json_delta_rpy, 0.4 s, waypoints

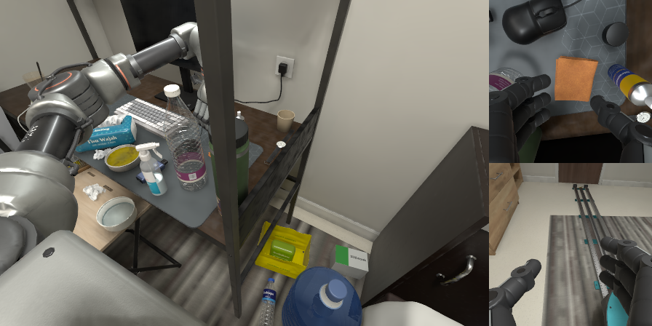R -76 -390 671, -90 16 -41, 11 98 14, 70, tips 0 -45 145, 23 43 146, 0 43 146, -23 43 146. L 614 402 891, -2 2 -100, 95 -32 -2, 46, tips 0 33 145, 23 -31 146, 0 -31 146, -23 -31 146. Base. Head 28 45. Camera 122 38 1312, 63 33 -71, 47 -88 0

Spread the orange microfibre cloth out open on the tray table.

{"right": {"position": {"x": -0.1, "y": 0.1, "z": 0.1}, "thumb": {"thumb_x": 0.0, "thumb_y": 0.2, "thumb_z": 0.0}, "index": {"index_x": 0.0, "index_y": 0.4, "index_z": 0.0}, "middle": {"middle_x": 0.0, "middle_y": 0.4, "middle_z": 0.0}, "ring": {"ring_x": 0.0, "ring_y": 0.4, "ring_z": 0.0}}, "left": {"position": {"x": -25.3, "y": -31.1, "z": -86.1}, "rotation": {"roll": -0.1, "pitch": 0.6, "yaw": -0.8}, "thumb": {"thumb_x": 0.0, "thumb_y": 0.1, "thumb_z": -0.8}, "index": {"index_x": 0.0, "index_y": -0.7, "index_z": 0.5}, "middle": {"middle_x": 0.0, "middle_y": -0.1, "middle_z": -0.1}, "ring": {"ring_x": 0.0, "ring_y": -0.4, "ring_z": 0.0}}, "head": {"pan": -0.1, "tilt": 0.0}}
